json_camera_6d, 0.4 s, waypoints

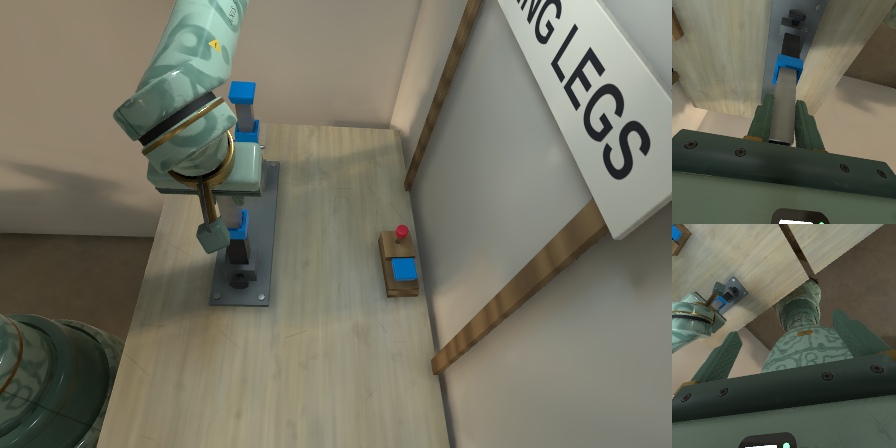R -189 -5 114, -9 56 82, -37 75 -55, 110. L -146 -37 526, -9 23 97, -100 -3 -8, 25. Base. Camera 654, 9 -56 -82
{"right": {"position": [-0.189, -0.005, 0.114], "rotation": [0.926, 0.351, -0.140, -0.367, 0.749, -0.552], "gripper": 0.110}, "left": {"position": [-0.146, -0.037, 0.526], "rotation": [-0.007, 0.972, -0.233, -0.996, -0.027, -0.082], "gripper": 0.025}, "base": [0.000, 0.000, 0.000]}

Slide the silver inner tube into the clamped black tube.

{"right": {"position": [-0.189, -0.005, 0.115], "rotation": [0.926, 0.351, -0.140, -0.367, 0.749, -0.552], "gripper": 0.110}, "left": {"position": [-0.150, -0.010, 0.567], "rotation": [-0.008, 0.974, -0.226, -0.996, -0.027, -0.081], "gripper": 0.015}, "base": [0.000, 0.000, 0.000]}
